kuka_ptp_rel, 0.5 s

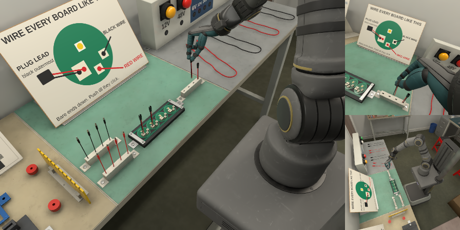R joints 47 24 6 112 63 46 -75, 456 -152 139, 3 48 -88, 100 -6 0, 0, tips 13 32 105, 14 45 106, 6 36 55. Torso joints 534. Base. Camera 18 404 635, 47 -49 -73, -75 -66 -4

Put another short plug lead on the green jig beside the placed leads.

PTP_REL {A1 -2.48, A2 -9.40, A3 5.98, A4 15.36, A5 13.89, A6 -7.88, A7 -8.15}
